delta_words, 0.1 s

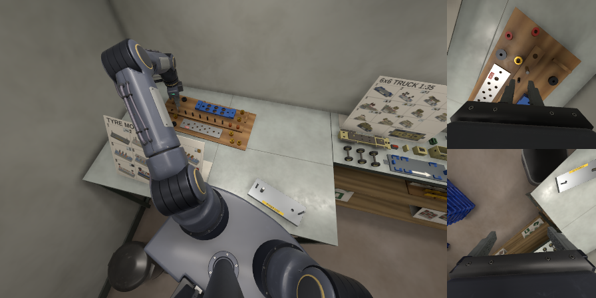R 558 416 -13, 0 100 0, -62 0 78, 110. L -239 681 650, 0 100 -1, -18 1 98, 27. Base. Head 35 61. Camera 1574, 0 88 48, 100 0 0

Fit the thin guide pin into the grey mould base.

R right 0 L left 15 down 25 away 10 tipaway 0 B500500500 E499499
